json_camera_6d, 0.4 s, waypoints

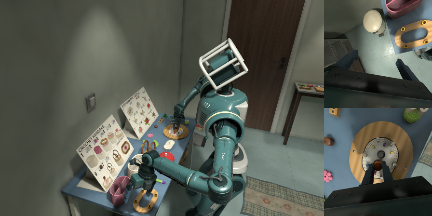R 111 160 1822, -7 73 68, 98 -6 16, 22. L -111 397 1026, -31 89 33, 76 2 65, 110. Base. Camera 1003, 2 -90 -45
{"right": {"position": [0.111, 0.160, 1.822], "rotation": [-0.160, -0.676, 0.719, 0.985, -0.061, 0.162], "gripper": 0.022}, "left": {"position": [-0.111, 0.397, 1.026], "rotation": [-0.576, -0.451, 0.682, 0.757, 0.020, 0.653], "gripper": 0.110}, "base": [0.000, 0.000, 0.000]}

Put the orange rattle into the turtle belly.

{"right": {"position": [0.109, 0.166, 1.824], "rotation": [-0.161, -0.676, 0.719, 0.985, -0.061, 0.163], "gripper": 0.000}, "left": {"position": [-0.111, 0.397, 1.026], "rotation": [-0.576, -0.451, 0.682, 0.757, 0.020, 0.653], "gripper": 0.110}, "base": [0.000, 0.000, 0.000]}
